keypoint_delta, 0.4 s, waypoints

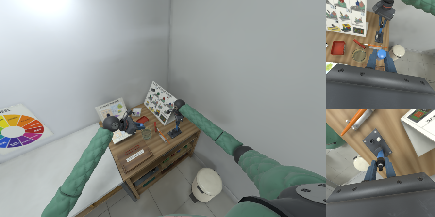R 123 801 674, 0 100 -1, -19 1 98, 24. L -138 629 502, 66 62 42, 54 0 -84, 21. Base. Camera 930, 0 68 73, 100 0 0

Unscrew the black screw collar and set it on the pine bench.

R501500501523500528476499475 L500500500495500507504500493 B500500500
